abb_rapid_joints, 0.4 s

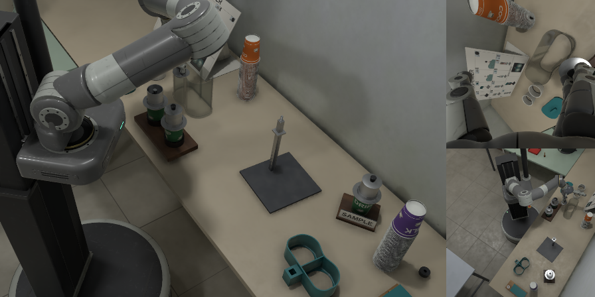R joints -6 57 86 126 95 -67 97, 275 540 279, 28 52 -81, -34 -73 -59, 152, tips 0 -108 167, 30 110 169, 0 96 175, -30 108 169. Torso joints 789. Base. Camera 530 -823 1217, -6 69 -73, 99 15 6
MoveAbsJ [-5.5,57.4,85.6,125.6,95.0,-66.8,96.9], vmax, fine, tool0;
g_MoveTo 152.3;
Set_thumb [0.0,-107.7,166.6];
Set_index [30.3,109.9,168.9];
Set_middle [0.0,95.5,175.4];
Set_ring [-30.3,107.9,169.3];
Set_torso [789.0];
Set_base [0.0,0.0,0.0];

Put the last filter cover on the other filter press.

MoveAbsJ [-5.0,51.5,88.3,139.4,89.3,-69.6,115.3], vmax, fine, tool0;
Set_thumb [0.0,-108.1,167.3];
Set_index [30.3,101.1,174.2];
Set_middle [0.0,105.4,170.2];
Set_ring [-30.3,108.1,169.2];
